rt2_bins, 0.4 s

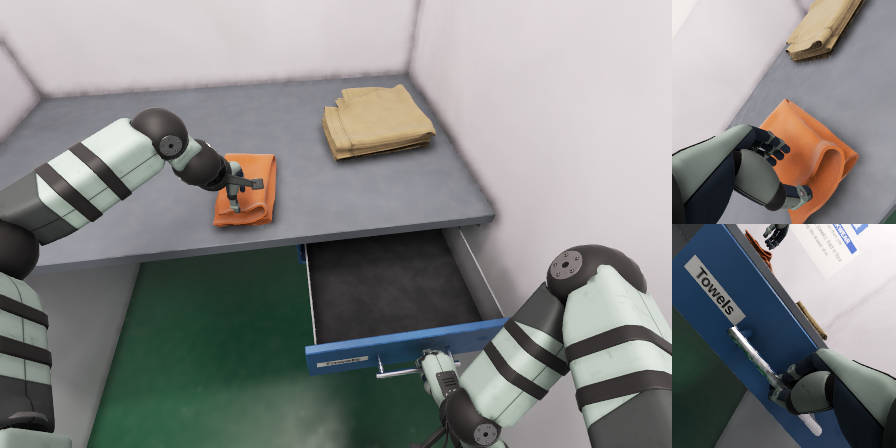R 356 -137 712, 40 10 -91, 88 22 42, 0, tips 13 35 104, 18 43 106, 4 40 102, -11 42 102. L 613 264 884, 2 0 -100, -99 -17 -2, 47, tips 13 -9 104, 18 -69 106, 3 -69 105, -11 -70 102. Base. Head 6 49. Camera 134 8 1374, 65 6 -75, 10 -100 0

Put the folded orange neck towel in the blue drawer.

0 128 128 128 128 128 128 255 128 128 128 128 128 128 128 128 128 128 128 128 130 128 125 128 128 128 106 128 128 128 128 128 128 128 128 128 128 128 128 128 128 128 128 128
